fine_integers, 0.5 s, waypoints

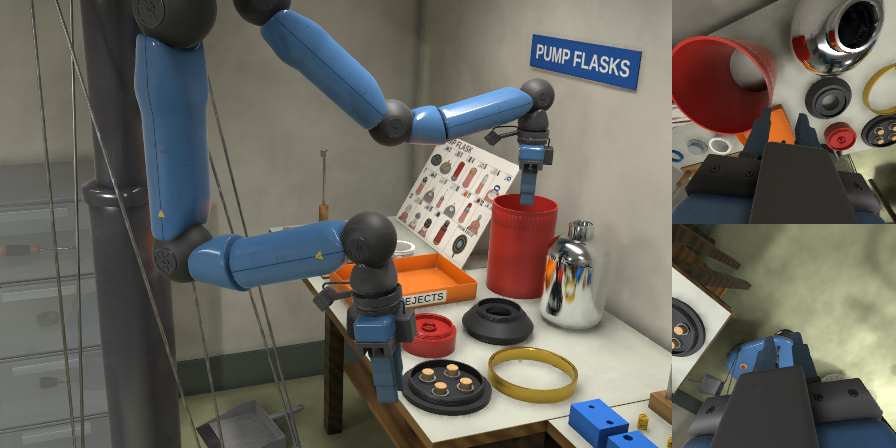R 411 -304 165, 17 -3 -98, -15 -99 0, 24. L 626 413 250, 1 0 -100, -2 -100 0, 35. Base. Camera 499 -1236 735, -17 93 -33, 98 19 2
41076,-30378,16498,31067,-2275,2739,2359,62627,41251,25029,31366,-306,161,3467,0,0,0

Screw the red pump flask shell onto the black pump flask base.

41073,-30396,16492,31066,-2275,2734,2359,63209,43462,26050,31416,-60,-34,3467,3,8,-2
